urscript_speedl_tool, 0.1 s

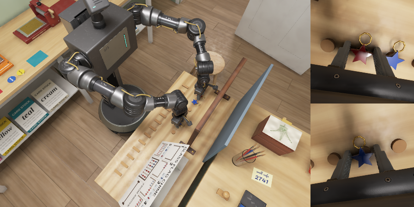R 138 1129 415, 11 99 -8, -60 1 -80, 45. L 295 1129 618, 11 99 -9, -59 0 -81, 46. Base. Camera 1143, -2 90 44, 100 2 0

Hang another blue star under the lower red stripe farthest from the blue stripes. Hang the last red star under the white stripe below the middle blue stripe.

speedl(in_tool([0.002, -0.001, -0.009, 0.00, 0.05, 0.00]), a=5) # right
rq_move(155) # right
speedl(in_tool([0.003, -0.001, -0.005, 0.00, 0.05, 0.00]), a=5) # left
rq_move(161) # left
set_base([0.000, 0.000, 0.00])
